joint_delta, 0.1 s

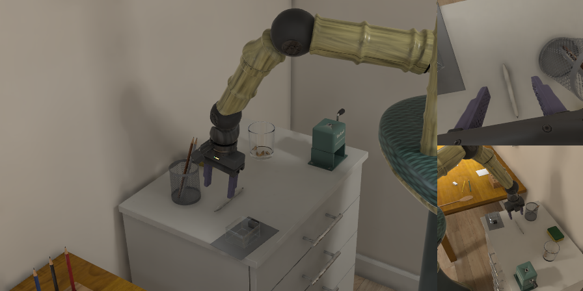R joints -75 74 -22 81 44 25 75, 343 517 68, 11 10 -99, 70 70 15, 64. Torso joints 828. Camera -1081 707 986, 87 -12 -48, -16 -99 -5

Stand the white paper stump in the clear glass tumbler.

R503514504489502496501462
